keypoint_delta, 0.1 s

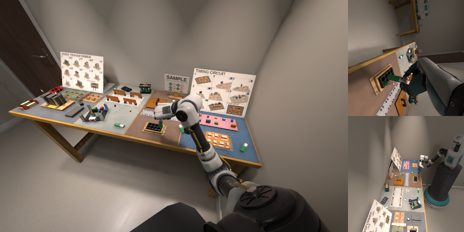R -54 430 453, -19 80 57, -98 -10 -19, 7, tips 16 31 124, 16 59 126, 7 45 63, -10 43 56, -22 42 51. Base. Head -30 38. Camera 566, 3 67 74, 100 -4 0

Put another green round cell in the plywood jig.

R490514493489476525503480525t501507498i501492498m500500500r500500500l501499501 B500500500 E500500
